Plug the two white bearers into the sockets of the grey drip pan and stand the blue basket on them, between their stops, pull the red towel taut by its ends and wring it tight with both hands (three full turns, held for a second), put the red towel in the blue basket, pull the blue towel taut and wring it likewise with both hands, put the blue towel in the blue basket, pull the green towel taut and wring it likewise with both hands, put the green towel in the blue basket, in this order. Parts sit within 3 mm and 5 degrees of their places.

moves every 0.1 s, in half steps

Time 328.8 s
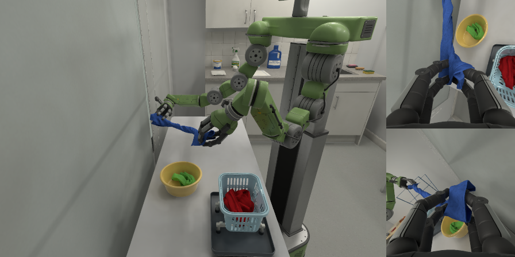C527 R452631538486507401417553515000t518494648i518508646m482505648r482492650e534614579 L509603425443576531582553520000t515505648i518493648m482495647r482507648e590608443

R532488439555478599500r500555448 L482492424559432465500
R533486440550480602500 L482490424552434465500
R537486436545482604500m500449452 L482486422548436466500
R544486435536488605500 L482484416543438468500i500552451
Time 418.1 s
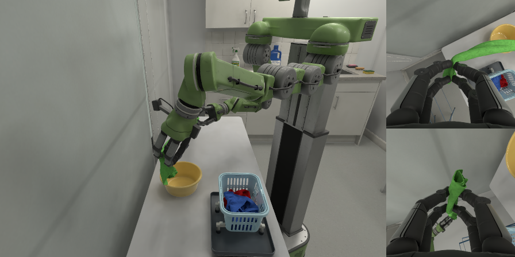C527 R503615496417506445517597485000t522496647i518511647m482505648r482490648e607626585 L482588376463592511549509587000t514510649i518496645m482495646r482508648e563549418

R527494520588504570500 L497482522501506498500
R525494519588506570500 L496482524501506498500
R523494520588508570500m500449452 L497480527501506496500
R522494522588512570500 L499480527503506497500e494470511
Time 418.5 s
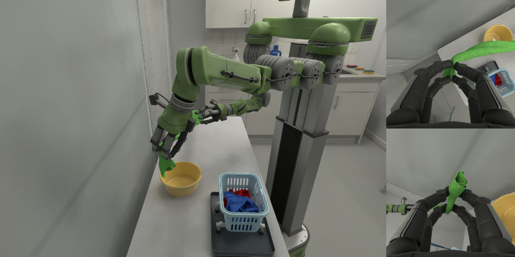C527 R507614500413496451470583547000t522496647i518511647m482504648r482490648e607625591 L481586382466593515553505584000t514510649i518496645m482495646r482508648e561543420

R519494525588516570500 L500478530503506499500e494478506
R516494527588520570500 L500480532503506499500e493478508
R514496528588524570500 L501478534503506497500
R513492530585528572500 L500472536505506498500
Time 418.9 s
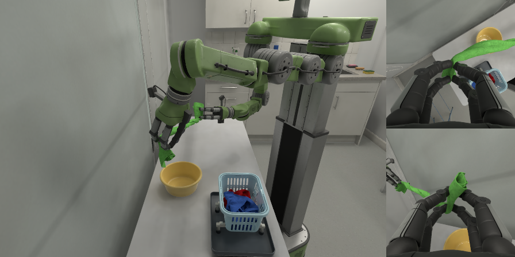C527 R509612505412480458454517587000t522496647i518511646m482504648r482490648e607625595 L480583390470593521557500582000t514510649i518496645m482495646r482508648e560539422

R514496532583534571500 L502474539507506498500
R515494537579540572500 L503470539507506498500
R514492539575546572500 L505468542510504497500e496492511
R515492541570550573500 L506464544511504498500e495494509
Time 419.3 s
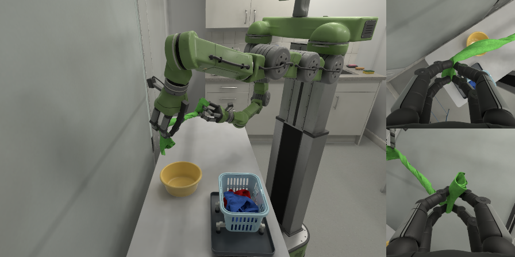C527 R511609512417456467492451586000t523496647i518511646m482504648r482490648e608625595 L479579400473592529561493579000t514510649i518496645m482495646r482508648e558536425

R519490543565556575500 L506464544513504498500
R520488545557560579500 L507462547513504498500e497490508
R520482547549564580500 L509458548516502497500e499492510
R520480547542568582500 L510458546516500497500e499490508
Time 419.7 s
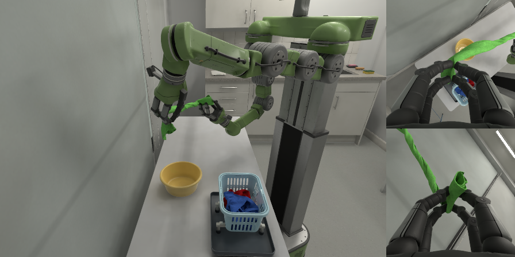C527 R514604520439425476558437551000t523496647i518511646m482504648r482490648e610629585 L479572411477589540562482576000t514511649i518497645m482495646r482508648e557535427

R522476548535570584500 L510458544518498498500t505455467i500544459e499486504
R522472546530570584500 L513460542518498496500e502486505
R522468546527570588500 L512458538516498495500e504480506
R523462544524570591500t495537471 L513460536516496495500i500543460e502480505
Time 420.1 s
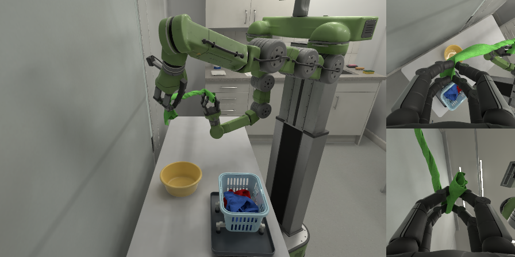C527 R519596528483405475598482501000t523497647i518511646m482504648r482490648e602634569 L480565422481584551561469573000t515513649i518499644m482495646r482508648e557532429

R524458542521566592500 L512462534514494496500e499490502
R526454541521564592500 L511464529514494496500e499494502
R529446539523562594500m500449451 L511464523512494496500
R530442536524558597500 L511466518510492495500
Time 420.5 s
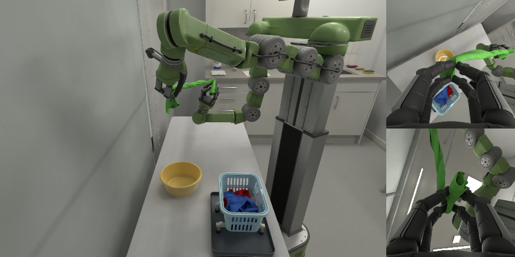C527 R525587534530417454578550462000t523497647i518511647m482505648r482490648e586636563 L481560430483579559558459571000t515514650i518500644m482495646r482508648e556530431

R531442532526554598500 L509472516508492496500
R532440530526552598500 L508474513506492496500
R532438530528548598500 L509476510506492496500i500540461
R535438529529544601500 L510476508504492495500
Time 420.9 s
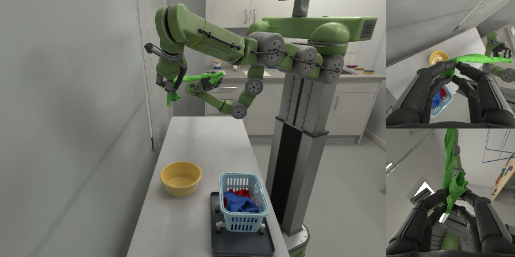C527 R531576538551462423510592462000t523497647i518511647m482505648r482490648e569633567 L481556435485576563554453570000t515515650i518501644m482495646r482508648e556528432

R536438525531540601500 L509480505504490495500
R537440521531536601500 L508482503504490495500
R538444517534530598500 L508484501501492496500
R540452514535522588500 L509484499501492496500
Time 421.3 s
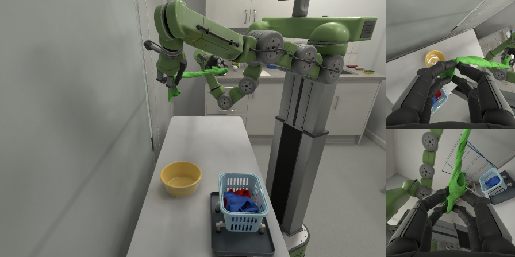C527 R536566540534518408439579493000t523497647i518511647m482506648r482491648e552623579 L481553438486575564550449570000t515516650i518501644m482495646r482508648e556527434

R535466510528514567500 L508486496
R527478507520506547500 L506488494501494498500
R519488506511500525500e472478526 L508492490500494500500e498508493
Rm500448450e480494514
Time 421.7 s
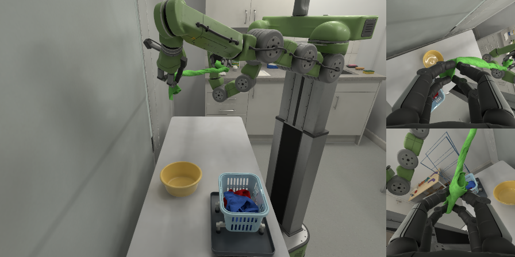C527 R538563541519537409418557506000t523497647i518511647m482506649r482491648e544614588 L481553440487575565548447570000t515516650i518501644m482495646r482508648e555526434

hold
L505490487
hold
hold
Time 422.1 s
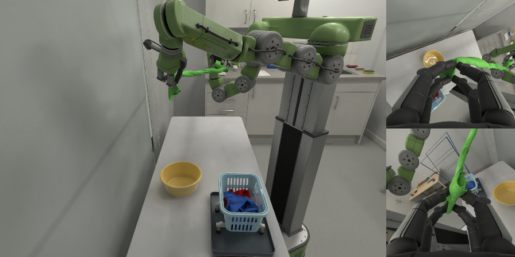C527 R538563541519537409418557506000t523497647i518511647m482506649r482491648e544614588 L481553440487575565548447570000t515516650i518501644m482495646r482508648e555527434

hold
hold
hold
hold
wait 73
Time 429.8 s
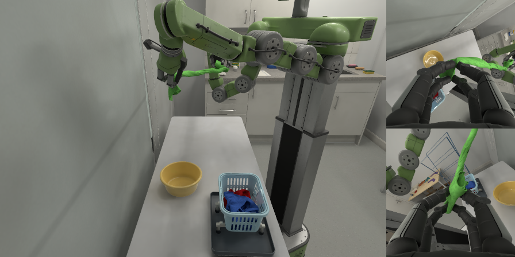C527 R538563541519536409418557506000t523497647i518511647m482506649r482491648e544614588 L481553440487575565548447570000t515516650i518501644m482495646r482508648e555527434

R513496506498492489500 L504494489497496503500
R510498508493488477500 L500494494496500505500
R502500511488484462500e507522479 L497496501495502509500
R497502514482478447500 L494496504492504510500e496504507
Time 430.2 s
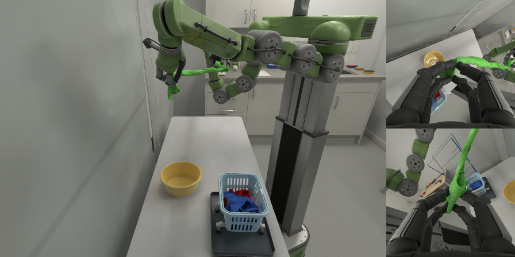C527 R538563541528527408427569498000t522497647i518511647m482506649r482491648e546617585 L480552441487575564551450570000t515516650i518501644m482495646r482508648e555527435

R488506515473470431500 L490498509490508511500
R477512518468464419500 L487488514488510515500
R464528517465460410500 L490486518488512517500e492496516
R456540512462458407500 L490476516485512518500e496488518
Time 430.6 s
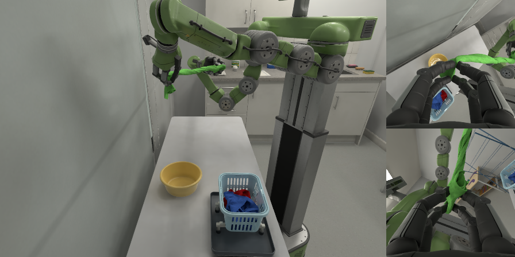C527 R532565544551484416477592469000t522496647i518511646m482506648r482491648e554626576 L477552446486579560562460567000t515515650i518501644m482495646r482508648e553526439

R453552503460454406500 L490466511482512521500t504451466
R449562493462452407500i500450458 L486456504480512527500
R450568479466448408500 L480450497478510533500
R453572469470446409500 L479446493474508538500
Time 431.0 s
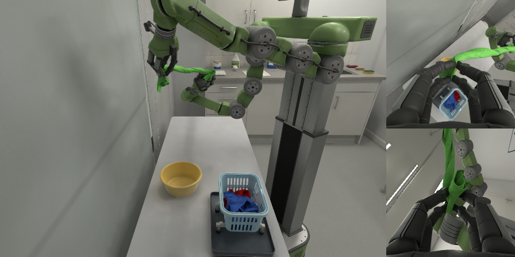C527 R520576544545430445550571450000t521496647i518511646m482505648r482491648e568633566 L472545448477583551573481565000t515514649i518501644m482495646r482508648e552524443

R457576458474442409500t497538470 L484446490475506542500
R460578450476440409500i500450459 L492446491479504543500i500540462
R464580439480438411500 L505444491486500542500
R468582432481436413500 L518442491493496540500
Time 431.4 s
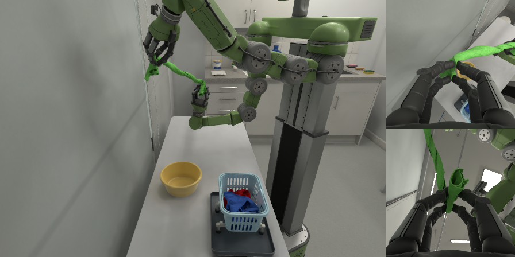C527 R511589536512405470593522469000t521495647i518511646m482505648r482491648e581636562 L468535447457581541577509564000t516514649i518501644m482495646r482508648e550537442

R472582423486436417500 L530444491497492539500
R473580412491438421500 L540448495498492535500
R478578404494442426500 L549454500499492534500
R486574400497448434500m500449451 L556460504499492534500
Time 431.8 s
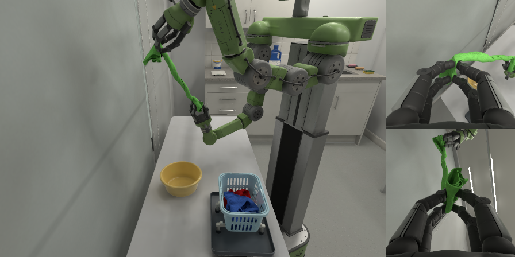C527 R502608517464410475590459517000t520495647i518510646m482505648r482491648e589636565 L475524446433565536567531568000t516514649i518501644m482495646r482508648e551550439

R491568396499450441500 L563468507495492534500
R499560392500452445500 L570474511490492535500
R507552388502454450500 L578480514486494535500
R516546387503456454500 L584484514483494537500
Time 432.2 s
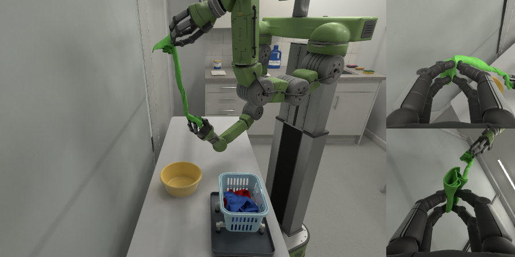C527 R500620494444428460558431543000t519495648i518510645m482505648r482491648e589636566 L488519447417549528553550569000t516514649i518501644m482495646r482508648e554563437

R521540389503458461500 L588490515479496535500
R526534395505462468500 L585494517478498535500
R527528410504470476500 L575498515480498529500
R525522426501476484500i500451460 L563500513482498521500
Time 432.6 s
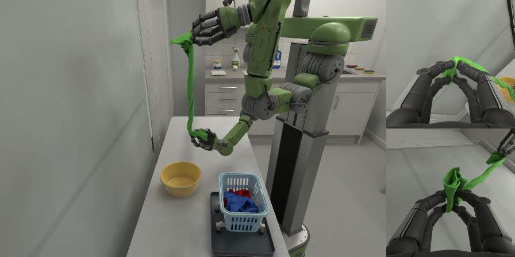C527 R504627472441441444529420553000t519495648i518510645m482505648r482491648e586636563 L504518450407531520537570562000t516514649i518501644m482495646r482508648e560575436

R521516446502482488500 L547500512486498516500
R514510465503488492500 L533500509492500512500
R510508482 L519498506496500505500
R506506494501496496500
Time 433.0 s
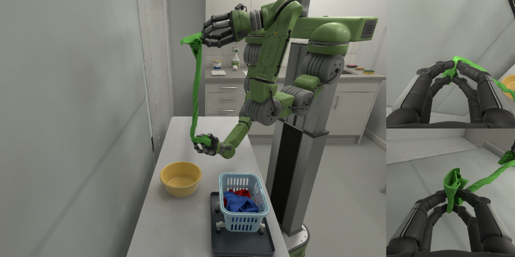C527 R506629464444444439522419555000t519495648i518510645m482505648r482491648e583636560 L511519452405524518530577557000t516514649i518501644m482495646r482508648e562579436

hold
hold
hold
hold
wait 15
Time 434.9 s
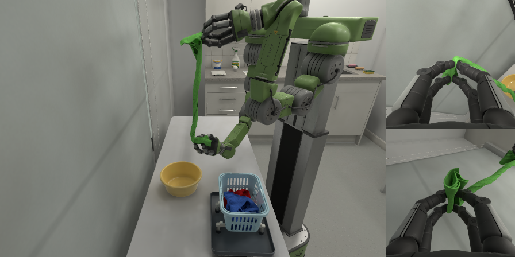C527 R506629463444445439521419554000t519495648i518510645m482505648r482491648e583636560 L511518452405525517530577556000t516514649i518501644m482495646r482508648e562579436

Rt499531477i500458470m500456462r500544464
Rt499506492i500485491m500484487r500517487
Rt499479499i500515501m500518498r500485498
Rt499473499i500525502m500527499r500475499
Rt500472500i500531503m500530500r500471501
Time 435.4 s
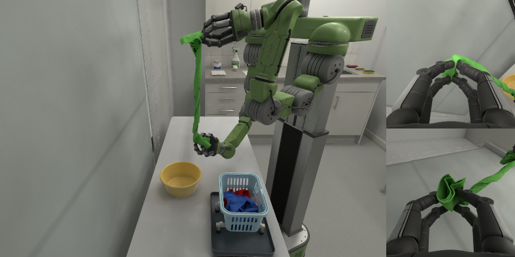C527 R506630463443445438520418554023t518479646i518517645m482517646r482483645e584636560 L511518452405525517530577556000t516514649i518500644m482495646r482508648e562579436

Rt500486500i500517501m500520500r500481501
Rt500497500i500505500m500507500r500494500
Rt500502501m500499500
Rr500502500
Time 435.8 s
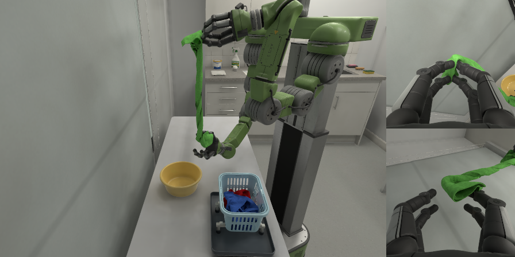C527 R506630463443445438520418554053t518465646i518534646m482536646r482465646e584636560 L511518452405525517530577557000t516514649i518500644m482495646r482508648e562579436

hold
hold
hold
R507504511
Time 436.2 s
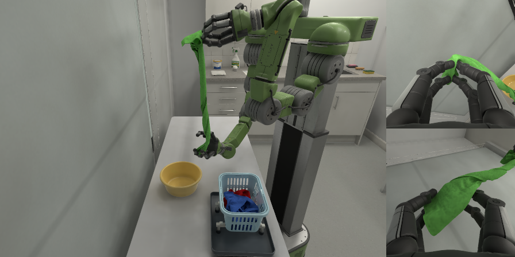C527 R507630463443445438520418554051t518467647i518533646m482533646r482467646e584636560 L511518452405525518530577557000t516514649i518500644m482495646r482508648e562579436

R512512525500502500500
R517520548503506499500
R520522570504508499500
R514516589504512501500 L499498497497498501500
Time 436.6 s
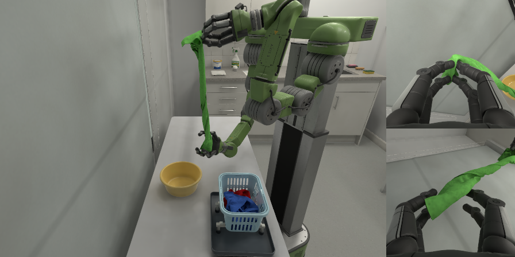C527 R509633470441447439521417553051t518467647i518533646m482533646r482467646e589636567 L511518451405525518530577557000t516514649i518500644m482495646r482508648e562579436

R502508600503518503500 L494498487498494499500
R492498603501522503500 L485498470497490497500
R488492604500522500500 L481498451495488496500
R488490604499524497500 L479498432491486497500
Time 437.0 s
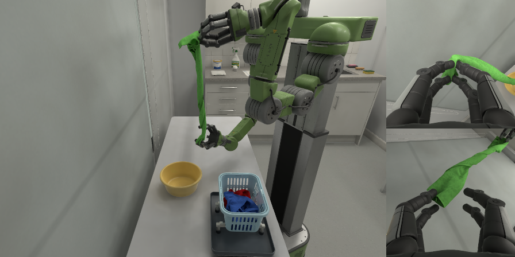C527 R509634491435448445528416547051t518467647i518533646m482533646r482467646e599633577 L509518447404526513529577556000t516514649i518500644m482495646r482508648e562578434

R492490603499526497500 L481498413491484497500
R495488600499526496500 L500500403489476507500
R495488594498524495500 L524502400487466519500
R497490577498520495500 L558502418486462527500
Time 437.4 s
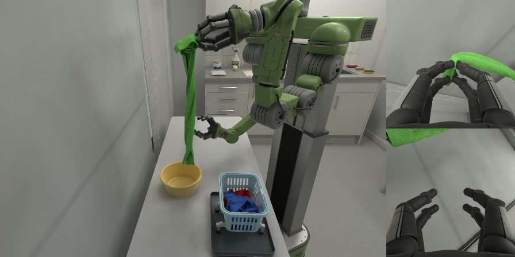C527 R507632513425450457533415541051t518467647i518533646m482533646r482467646e611629581 L506518427403525497519582554000t516514649i518500644m482495646r482508648e567581428

R499492557499516497500 L589502444488464530500
R501494534498510499500 L608502469489472526500
L616502487489478520500
L614500499491482514500
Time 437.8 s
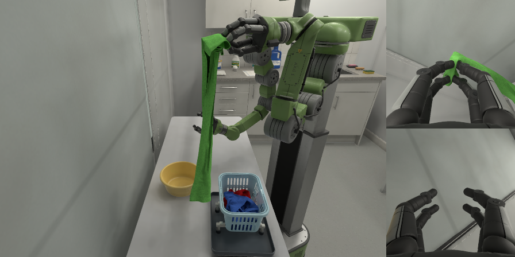C527 R506631523420451465535415539051t518467647i518533646m482533646r482467646e616628581 L528519415404503471489588547000t516514649i518501644m482495646r482508648e578592423

L606496507495484509500
L590500510497488501500
L574508513500494494500
L553512512501498490500
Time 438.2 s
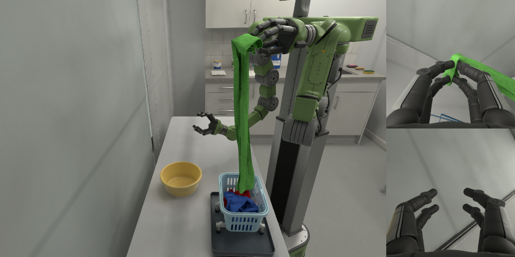C527 R506631523420451465535415539051t518467647i518533646m482533646r482467646e615628581 L547519416407501463483588544000t516514649i518501644m482495646r482508648e591590415

L535512510501500490500
L518508508503500492500
hold
hold
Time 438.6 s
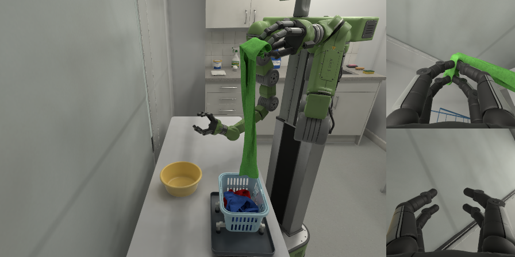C527 R506631523420451465535415539051t518467647i518533646m482533646r482467646e615628581 L552521417407506463488589545000t516514649i518501644m482495646r482508648e596587413

hold
L501500503
hold
R501500503
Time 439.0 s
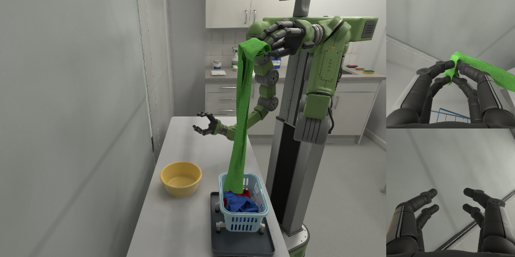C527 R506631523420451465535415539051t518467647i518533646m482533646r482467646e615628581 L552522417407506463488589545000t516514649i518501644m482495646r482508648e596588413

R499500504
hold
hold
hold
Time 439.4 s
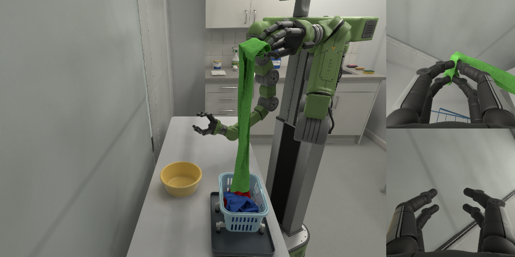C527 R506631523420451465535415539051t518467647i518533646m482533646r482467646e615628581 L552522417407506463488589545000t516514649i518501644m482495646r482508648e596588413

hold
hold
hold
hold
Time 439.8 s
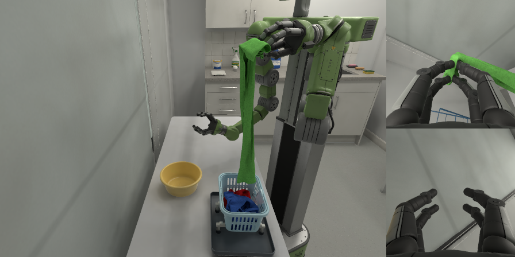C527 R506631523420451465535415539051t518467647i518533646m482533646r482467646e615628581 L552522417407506463488589545000t516514649i518501644m482495646r482508648e596588413

hold
hold
hold
hold
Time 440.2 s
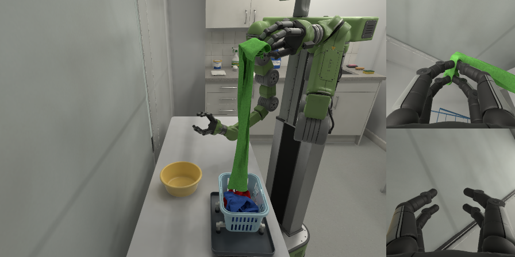C527 R506631523420451465535415539051t518467647i518533646m482533646r482467646e615628581 L552522417407506463488589545000t516514649i518501644m482495646r482508648e596588413

hold
hold
hold
hold
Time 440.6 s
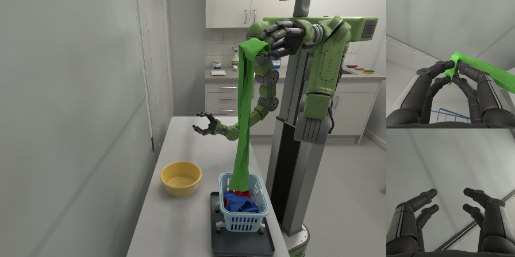C527 R506631523420451465535415539051t518467647i518533646m482533646r482467646e615628581 L552522417407506463488589545000t516514649i518501644m482495646r482508648e596588413

hold
hold
hold
hold
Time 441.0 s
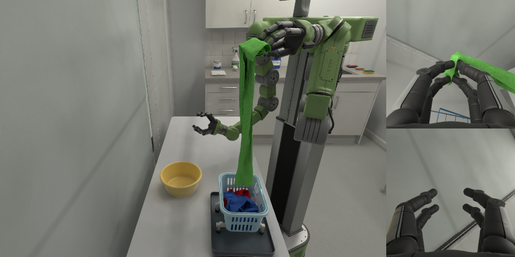C527 R506631523420451465535415539051t518467647i518533646m482533646r482467646e615628581 L552522417407506463488589545000t516514649i518501644m482495646r482508648e596588413

hold
hold
hold
hold
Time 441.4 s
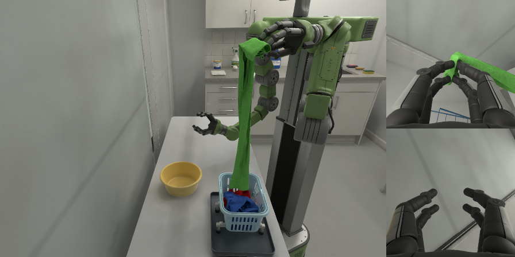C527 R506631523420451465535415539051t518467647i518533646m482533646r482467646e615628581 L552522417407506463488589545000t516514649i518501644m482495646r482508648e596588413

hold
hold
hold
hold
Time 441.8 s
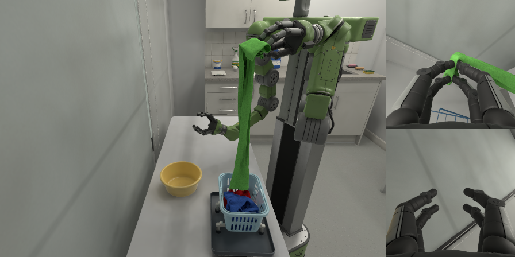C527 R506631523420451465535415539051t518467647i518533646m482533646r482467646e615628581 L552522417407506463488589545000t516514649i518501644m482495646r482508648e596588413

hold
hold
hold
hold
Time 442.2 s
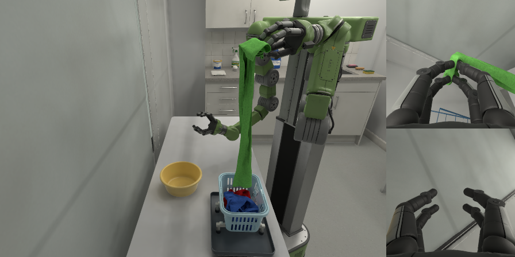C527 R506631523420451465535415539051t518467647i518533646m482533646r482467646e615628581 L552522417407506463488589545000t516514649i518501644m482495646r482508648e596588413

hold
hold
hold
hold
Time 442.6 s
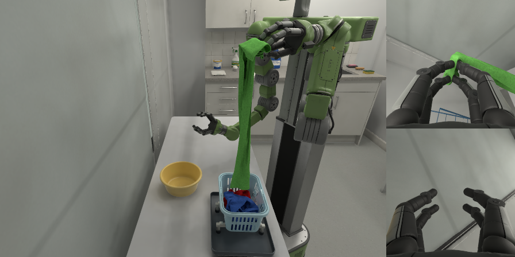C527 R506631523420451465535415539051t518467647i518533646m482533646r482467646e615628581 L552522417407506463488589545000t516514649i518501644m482495646r482508648e596588413

hold
hold
hold
hold
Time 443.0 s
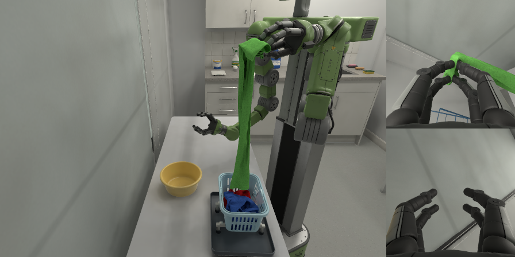C527 R506631523420451465535415539051t518467647i518533646m482533646r482467646e615628581 L552522417407506463488589545000t516514649i518501644m482495646r482508648e596588413

hold
hold
hold
hold
